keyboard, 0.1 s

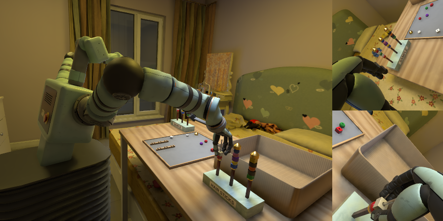R 217 293 601, -1 100 -1, 88 1 47, 22, tips 13 21 105, 18 55 106, 4 56 105. L -238 132 1264, 0 100 0, -100 0 -4, 81, tips 13 10 103, 18 -89 104, 3 -90 105. Base. Camera 1209, 1 23 97, 100 -5 0

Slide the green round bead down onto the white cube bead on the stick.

R> z6 thumb -1 1 0
